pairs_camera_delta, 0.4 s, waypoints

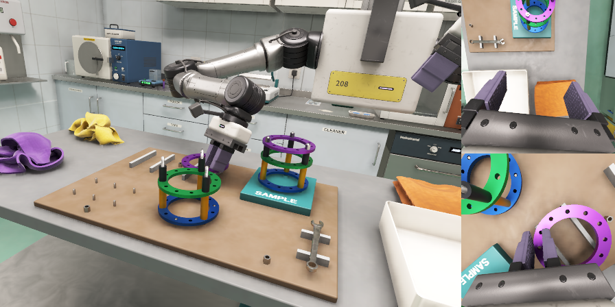R -37 24 672, -41 91 3, -65 -31 70, 16. L 351 -134 518, -47 73 50, 50 -24 83, 94. Camera 317, 8 -94 -34

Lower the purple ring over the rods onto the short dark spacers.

R: position x=+7 y=-68 z=-46 rotation rx=+0.1 ry=+0.0 rz=+0.0 grip=-16 | L: position x=+0 y=-1 z=+0
